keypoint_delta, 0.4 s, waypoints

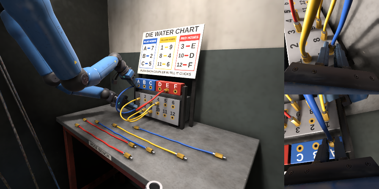R -45 159 983, 47 71 53, -75 0 67, 18. L -46 320 982, 91 41 -10, -36 87 33, 18. Base. Camera 384, 0 22 97, 100 -1 0

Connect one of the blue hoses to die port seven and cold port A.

R504500505488499513515499489 L504500504506485495494516507 B499500500
